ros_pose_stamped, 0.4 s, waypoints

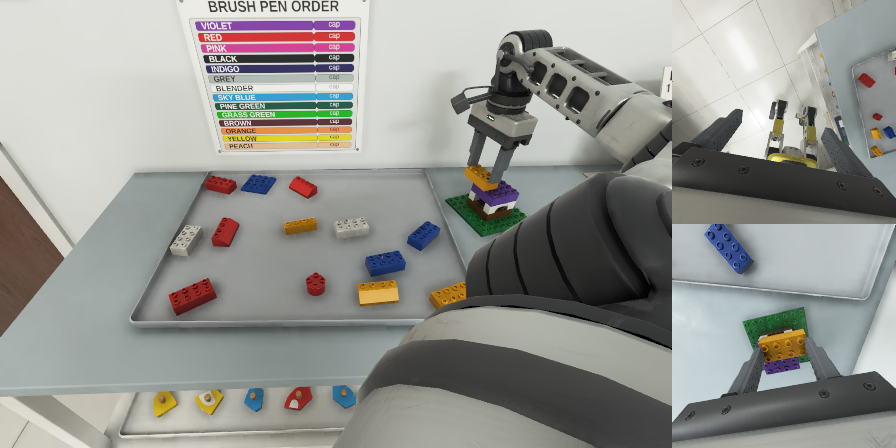R 194 -696 107, 0 0 -100, 83 -56 0, 57. L 374 153 388, 0 0 -100, 0 -100 0, 110. Base. Head -53 41. Camera 91 -68 446, 46 -61 -65, -80 -60 0
right_pose: {position: {x: 0.1938, y: -0.6960, z: 0.1066}, orientation: {x: 0.884, y: 0.468, z: -0.001, w: 0.000}}
right_gripper: {position: 0.0566}
left_pose: {position: {x: 0.3744, y: 0.1527, z: 0.3882}, orientation: {x: 1.000, y: 0.001, z: 0.000, w: 0.000}}
left_gripper: {position: 0.1100}
base: {forward: 0.0000, left: 0.0000, turn_left: 0.000}
head: {pan: -0.928, tilt: 0.709}

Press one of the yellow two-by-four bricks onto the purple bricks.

right_pose: {position: {x: 0.1947, y: -0.6950, z: 0.1023}, orientation: {x: 0.884, y: 0.468, z: -0.001, w: 0.000}}
right_gripper: {position: 0.0545}
base: {forward: 0.0001, left: 0.0000, turn_left: 0.000}
head: {pan: -0.927, tilt: 0.708}
